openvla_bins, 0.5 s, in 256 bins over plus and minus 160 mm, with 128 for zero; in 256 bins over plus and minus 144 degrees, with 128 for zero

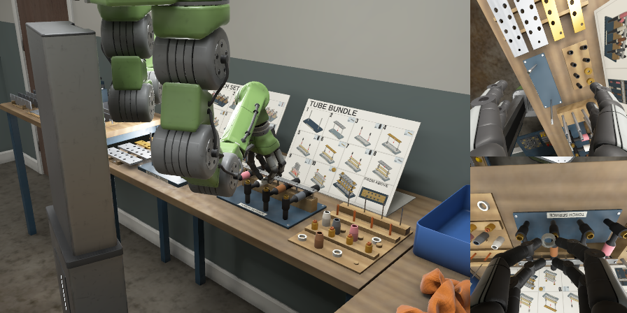R 99 52 1394, 22 82 53, -70 -24 67, 20, tips 18 -18 147, 18 18 147, -18 13 145, -18 -13 145. L -255 -158 1716, 0 93 36, 92 -14 37, 126, tips 18 74 147, 18 -74 147, -18 -74 147, -18 74 147. Base. Camera 1529, 0 -93 -35

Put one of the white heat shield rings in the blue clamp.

62 98 202 128 128 128 11 128 128 128 128 128 128 128 128 128 128 128 128 128 128 128 128 128 128 255 128 128 128 128 128 128 128 128 128 128 128 128 128 128 128
